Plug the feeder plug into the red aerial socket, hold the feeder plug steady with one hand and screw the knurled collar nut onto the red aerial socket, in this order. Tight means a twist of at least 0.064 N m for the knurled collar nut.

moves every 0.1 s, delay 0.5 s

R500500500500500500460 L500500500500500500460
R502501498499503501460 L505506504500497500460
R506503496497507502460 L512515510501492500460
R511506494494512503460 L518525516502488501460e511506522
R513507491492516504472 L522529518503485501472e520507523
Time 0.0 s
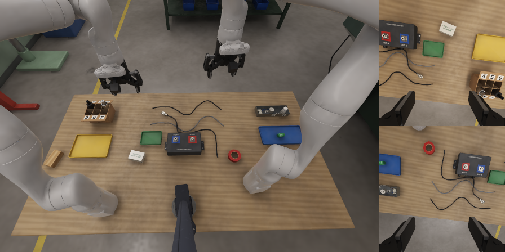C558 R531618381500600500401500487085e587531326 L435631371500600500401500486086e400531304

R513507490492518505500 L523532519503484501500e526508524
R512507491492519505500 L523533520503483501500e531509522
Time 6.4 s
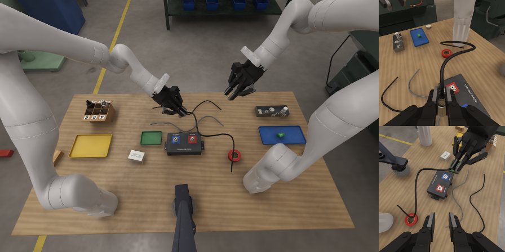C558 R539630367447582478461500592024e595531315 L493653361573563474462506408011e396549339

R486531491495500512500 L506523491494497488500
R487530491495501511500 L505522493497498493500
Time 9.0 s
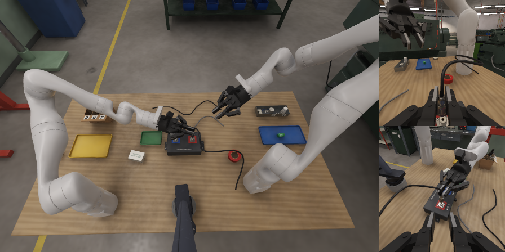C558 R529653361426559468461500592024e621550342 L501672349596514478477500403011e359617367

hold
hold
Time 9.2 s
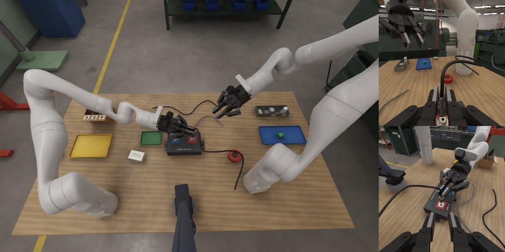C558 R529653361426559468461500592024e621550342 L501672349596514478477500403011e359617367

hold
hold
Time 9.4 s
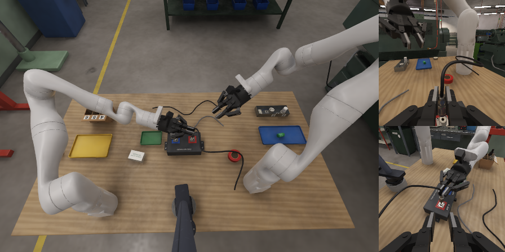C558 R529653361426559468461500592024e621550342 L501672349596514478477500403011e359617367

hold
hold
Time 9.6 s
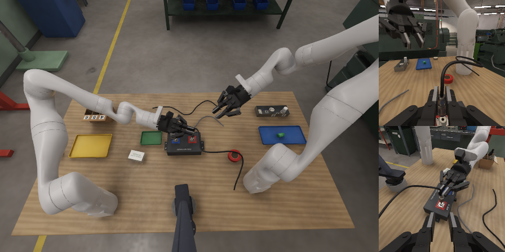C558 R529653361426559468461500592024e621550342 L501672349596514478477500403011e359617367

hold
hold
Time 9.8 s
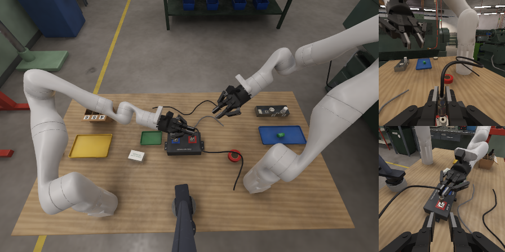C558 R529653361426559468461500592024e621550342 L501672349596514478477500403011e359617367

hold
hold
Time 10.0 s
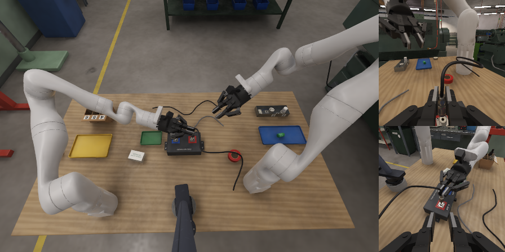C558 R529653361426559468461500592024e621550342 L501672349596514478477500403011e359617367

hold
hold
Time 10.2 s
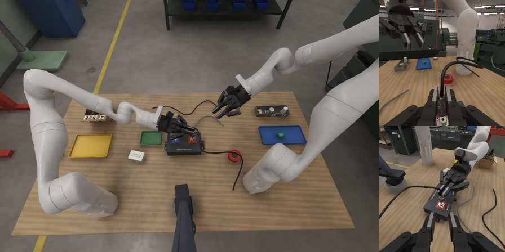C558 R529653361426559468461500592024e621550342 L501672349596514478477500403011e359617367

hold
R500510500499500502500
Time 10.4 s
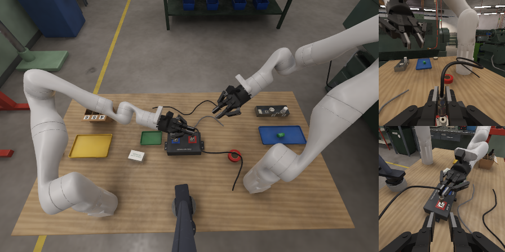C558 R529653361426559468461500592024e621550342 L501672349596514478477500403011e359617367

R499521499498500505500
R497531498497500507500
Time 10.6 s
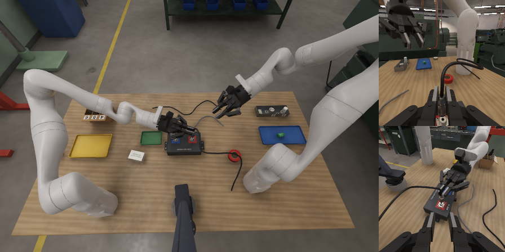C558 R529653361426559468461500592024e621550342 L501672349596514478477500403011e359617367

R495536497497500508500
R491537495496501510500
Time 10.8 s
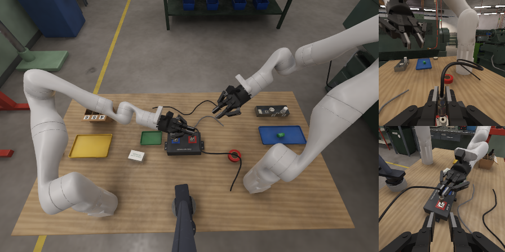C558 R529653361426559468461500592024e621550342 L501672349596514478477500403011e359617367

R487534493496501510500 L500500500499500499500
R484528492496500509500
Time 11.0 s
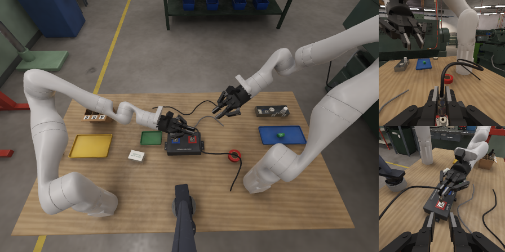C558 R529655361425558468461500592024e622551344 L501672350596514478477500403011e359617367

R483521492496500508500
R485514493497500506500
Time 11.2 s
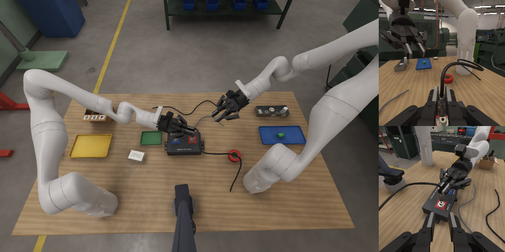C558 R529659361423555467461500592024e628560351 L501672350596515478477500403011e359617367

R489508495498500504500
R494504498
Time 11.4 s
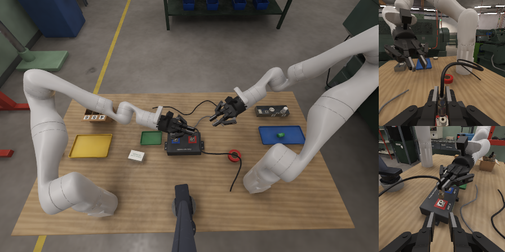C558 R527670360418546466461500592024e635574359 L501672349596515478477500403011e359617367

hold
hold
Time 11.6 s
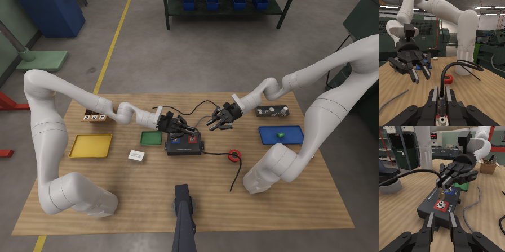C558 R523676358415538464461500592024e639587366 L501672349596514477477500403011e359617367

hold
R494502500502496499500 L500502499
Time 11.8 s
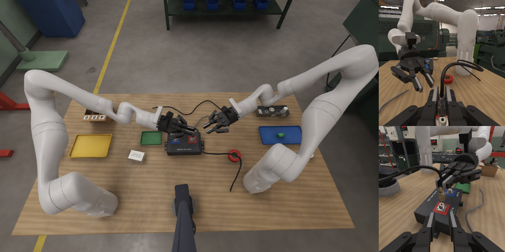C558 R520680356413533463461501592024e641597369 L501672349596514477477500403011e359617367

R488505499503491497500 L499504499
R483507497503487495500 L499506499e496510499
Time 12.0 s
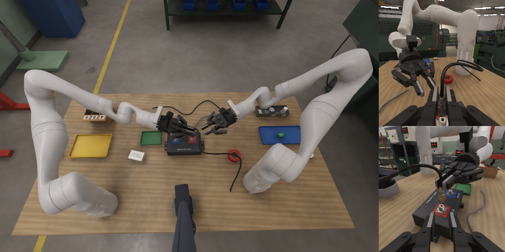C558 R518681356413531463461501592024e641600371 L501672349596514477477500403011e359617367

R482508496504486494500 L500506500e495512499
R482507494504485493500 L500505500e498509500
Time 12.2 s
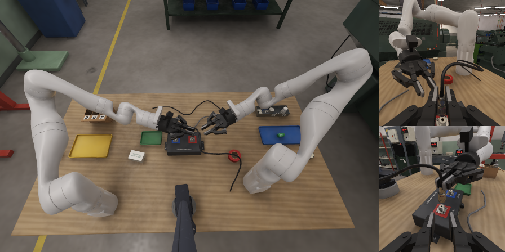C558 R518681356413531463461501592024e641600371 L501672350596514477477500403011e359617367

R484506493504485493500 L500505500e499505500
R487504492503489495500 L500505500e500505500
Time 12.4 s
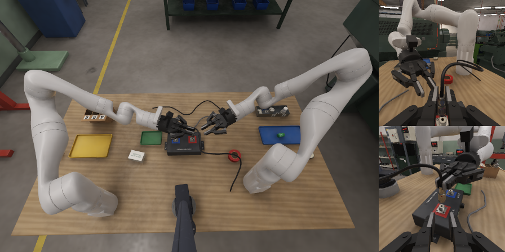C558 R517681356414532461459500591024e639599372 L501672349596514477477500403011e359618367

R490503492502494497500 L500504499e500504501
R492502494 L500504500e500503500
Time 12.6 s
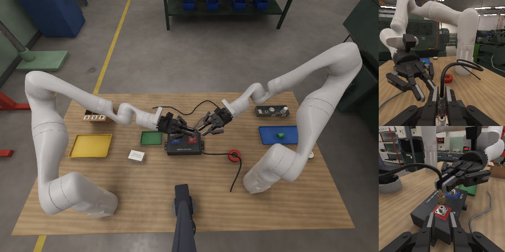C558 R514683355419536454451499587024e631597378 L501674349596514477477500403011e358620367

R494501496501499500500 L500505500e500504501
R498500498 Le501502500
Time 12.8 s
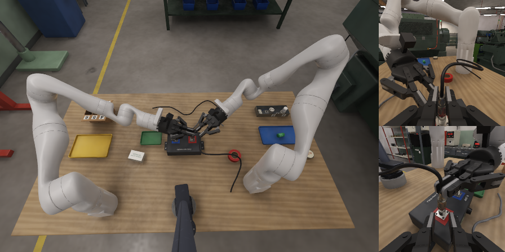C558 R510684354426541447441500581024e620593383 L501675349596514477477500403011e357622367

hold
R500500500
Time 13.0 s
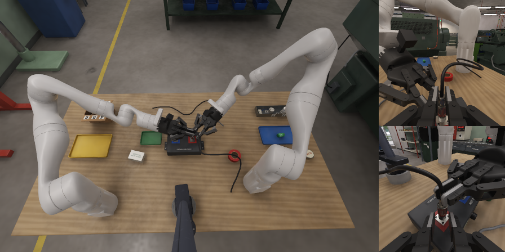C558 R507685352433546441434500575024e611590387 L501676349596514477477500403011e357623367

hold
hold
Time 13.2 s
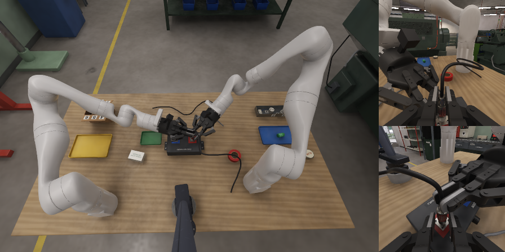C558 R505686351435547440432500574024e608590388 L501676349597513478477500403011e357624367

hold
hold
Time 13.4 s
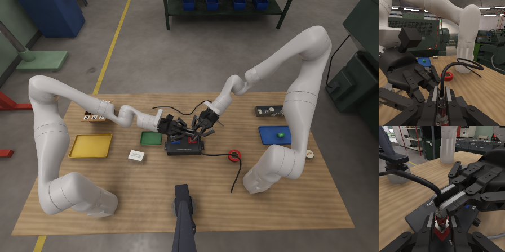C558 R504686350435547440432500573024e607590388 L501677349597513477477500403011e357624367

R499500499
hold
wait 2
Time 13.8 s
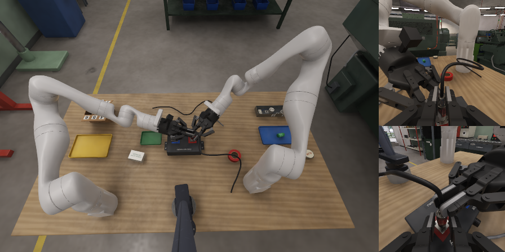C558 R504686350435547440432500573024e608590388 L501677349597513477477500403011e357624367

R500500500500500500476
hold
hold
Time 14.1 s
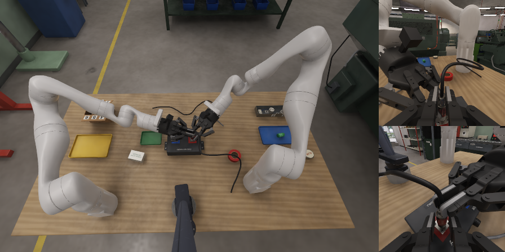C558 R504686350435547440432500573024e607590388 L501677349597513477477500403011e357624367

hold
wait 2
L500502499
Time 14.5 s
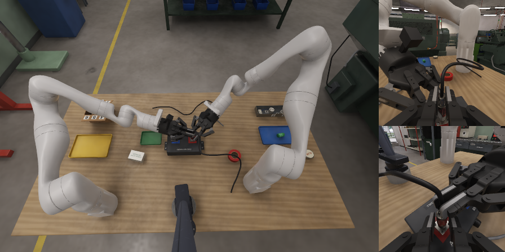C558 R504686350435547440432500573024e607590388 L501677349597513477477500403011e357624367

L500503499
R500501500 L500504500
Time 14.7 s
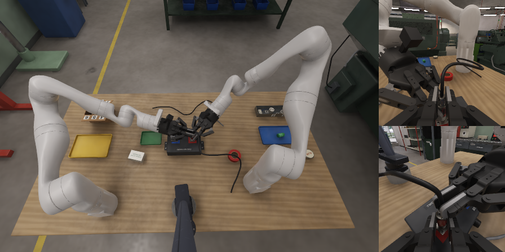C558 R504686350435547440432500573017e607590388 L501677349597513477477500403011e357624367

R500503500 L500505500
R500505500 L500506500500500501500
R500506500 L500507500e498507499
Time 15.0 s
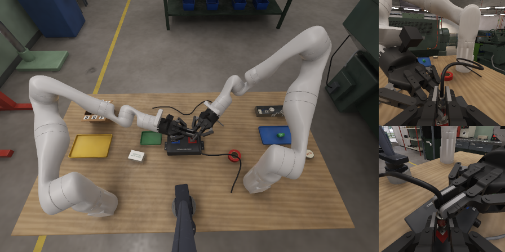C558 R504686350435547440432500573017e607590388 L501677349597513477477500403011e357624367

R501507500 L500507500e497509499
L500506500e497510499
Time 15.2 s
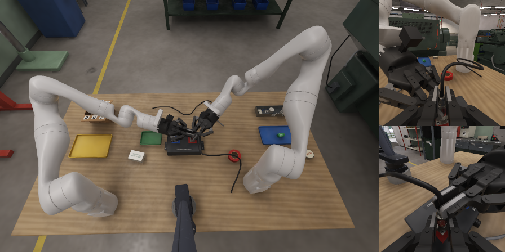C558 R504686350435547440432500573017e607590388 L501677349597513478477500403011e357625367

R501506500 L500507500e498508499
L500508500e499507500
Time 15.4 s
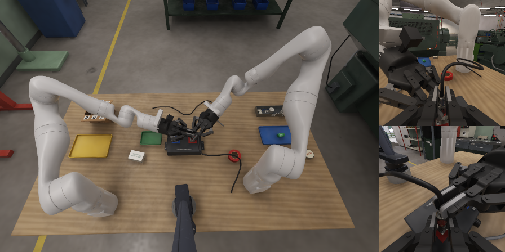C558 R504686350435547440432500573017e607590388 L501677349597513477477500403011e357625367

L500508500
hold
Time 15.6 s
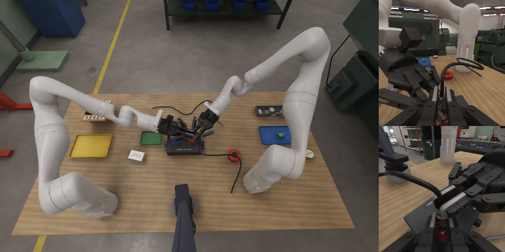C558 R504687350435547440432500573017e607591388 L501678349596513477477500403011e357626367

hold
R501504500500500499510 L500504500
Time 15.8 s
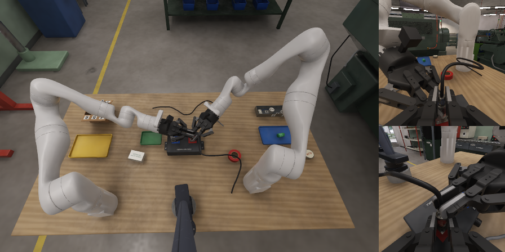C558 R504687350435546440432500573017e608592389 L501678349597513477477500403011e356628367

R501503500500500499507 L500501500
R500501500 L500500500
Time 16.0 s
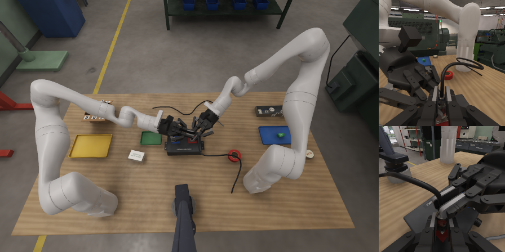C558 R504687350435546440432500573017e608592389 L501678349597513477477500403011e356629367

R500499501
R503498503 L500499500
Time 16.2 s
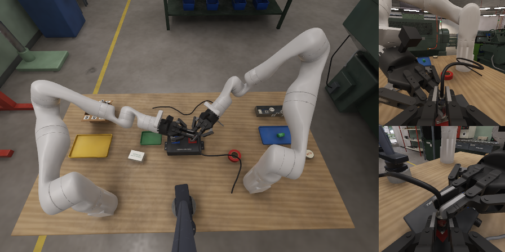C558 R504687350435546440432500573017e608592389 L501678349597512477477500403011e356629367

R505498505 L500498500
R504500504
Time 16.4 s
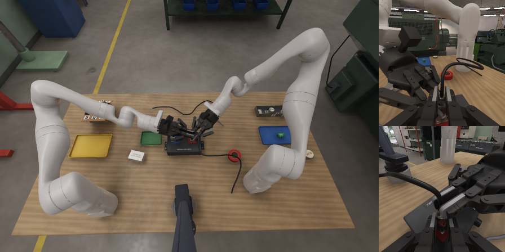C558 R504687350435546440432500573018e608592389 L501678349597513477477500403011e356629367

hold
hold
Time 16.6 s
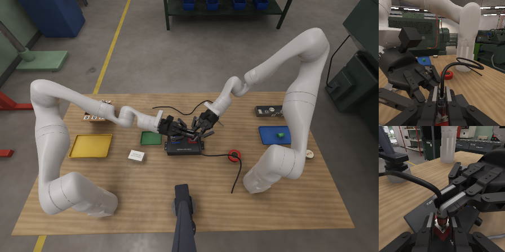C558 R504688350435546440432500573024e607592389 L501678349597513478477500403011e356628367

hold
R495500504 L500499500
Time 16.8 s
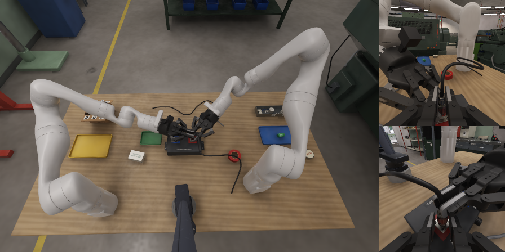C558 R504687350435547440432500573024e608591388 L501678349596514478477500403011e356628367

R491500507 L500501500
R486499499
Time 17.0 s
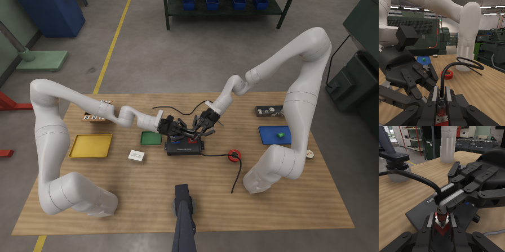C558 R505687351435547440432500573024e608591388 L501678349596514478477500403011e356628367

R482499491
R491499486e497497500
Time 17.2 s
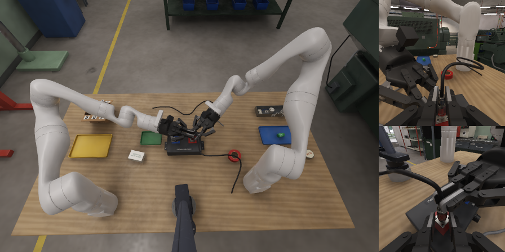C558 R505687351435547440432500573024e608591388 L501678349596514478477500403011e356628367

R507499487
R518500497
